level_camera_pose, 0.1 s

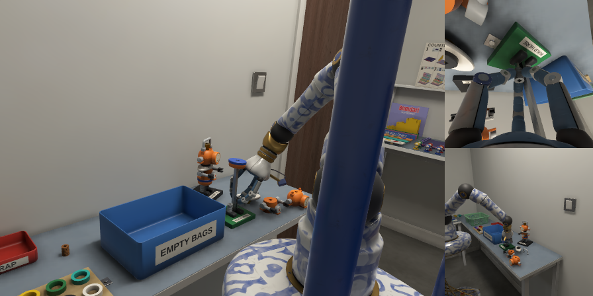R 80 439 949, -48 86 -15, -47 -40 -78, 13, tips 0 -14 146, 13 6 146, -13 6 146. Base. Camera 1305, 2 28 96, 100 -6 0
R520610487452586485453460422013t500500500i500500500m500500500 B500500500

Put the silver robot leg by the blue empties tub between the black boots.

R520611487451586486451460422000t500505499i494496497m505498498
